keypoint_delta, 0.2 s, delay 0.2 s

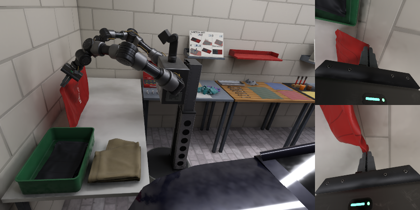R -600 443 1612, -61 79 -7, -78 -62 -10, 2. L -531 443 1030, -60 78 -16, -78 -62 -9, 2. Base. Camera 1626, 3 46 89, 100 -7 0

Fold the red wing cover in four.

R520543503505501500511508501 L521543499510507503504501502
